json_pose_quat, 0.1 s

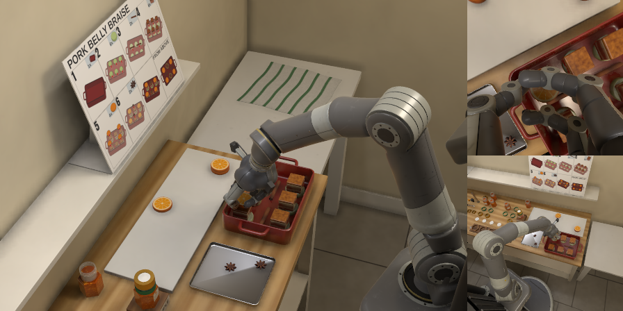R 599 19 95, 34 -7 -94, -21 -98 0, 46, tips 0 -36 176, 30 -21 141, 0 33 178, -30 -21 141. Base. Camera -219 1076 1376, 48 -59 -65, -78 -62 -1
{"arm": {"position": [0.599, 0.019, 0.095], "rotation": [0.019, 0.979, -0.105, 0.175], "gripper": 0.046, "thumb": [0.000, -0.036, 0.176], "index": [0.030, -0.021, 0.141], "middle": [0.000, 0.033, 0.178], "ring": [-0.030, -0.021, 0.141]}, "base": [0.000, 0.000, 0.000]}

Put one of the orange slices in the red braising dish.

{"arm": {"position": [0.600, 0.020, 0.088], "rotation": [0.016, 0.979, -0.105, 0.173], "gripper": 0.031, "thumb": [0.000, -0.033, 0.174], "middle": [0.000, 0.028, 0.177]}}
